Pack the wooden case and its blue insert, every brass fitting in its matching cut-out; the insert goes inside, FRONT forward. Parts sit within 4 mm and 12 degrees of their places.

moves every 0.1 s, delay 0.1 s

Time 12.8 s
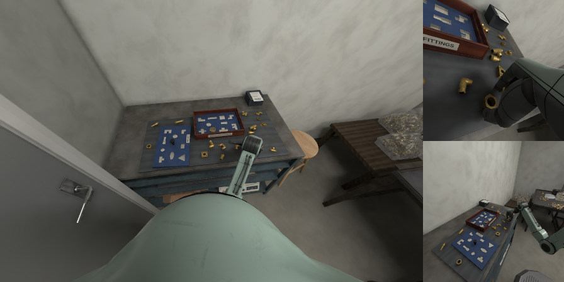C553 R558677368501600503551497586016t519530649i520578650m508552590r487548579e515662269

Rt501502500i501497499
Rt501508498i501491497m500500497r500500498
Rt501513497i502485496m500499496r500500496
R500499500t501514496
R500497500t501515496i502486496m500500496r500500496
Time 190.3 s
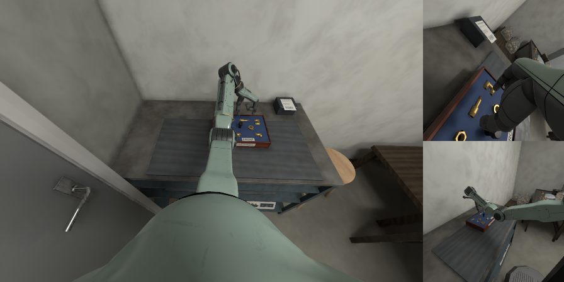C553 R554640410504598481599498511042t519514649i519598650m508552589r486548580e513616332

R490500495504482501500
R490500495503482501500
R490500496503482502500
R490500496503482502500
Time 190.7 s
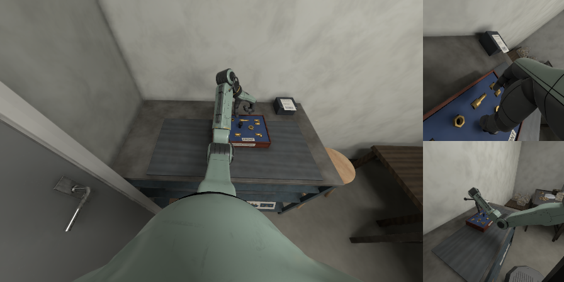C553 R549640408507599488592498538042t519514649i519598650m508552589r486548580e512627325

R491501495503482502500
R491501495502482503500
R492501496502482503500
R492502496503482503500
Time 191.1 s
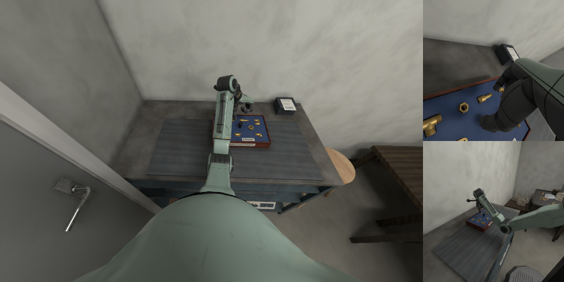C553 R545640407506600494578499562042t519514649i519598650m508552589r486548580e513634318

R491503496503482503500
R491504496502482504500
R492506496501482504500
R494509496501486503500
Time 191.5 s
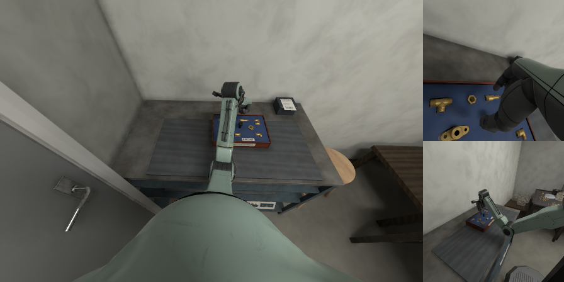C553 R541642405503600499558500582042t519514649i519598650m508552589r486548580e516639313

R496510498501490502500
R497514499
R499517500500499501500
R500515500
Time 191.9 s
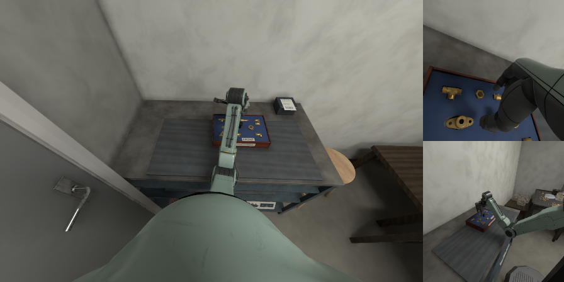C553 R539647404500600500547500588042t519514649i519598650m508552589r486548580e516643309

R500510499
R499504500
R498501501
R497500501
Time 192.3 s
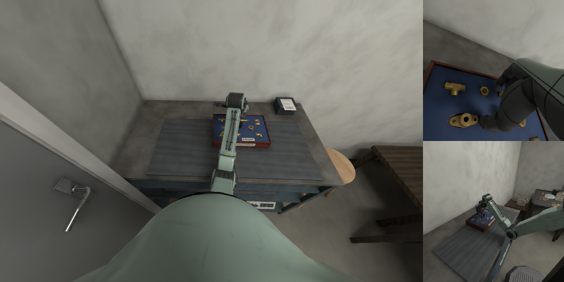C553 R539651404500600500547500588042t519514649i519598650m508552589r486548580e516644307

hold
R498500500
R497500500
R497500500
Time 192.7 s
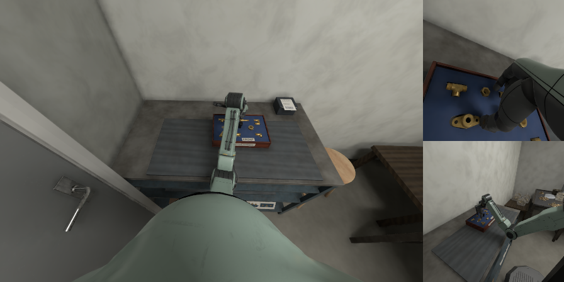C553 R538651404500600500547500588042t519514649i519598650m508552589r486548580e515644307

R498499501
hold
R500500500
R501500499
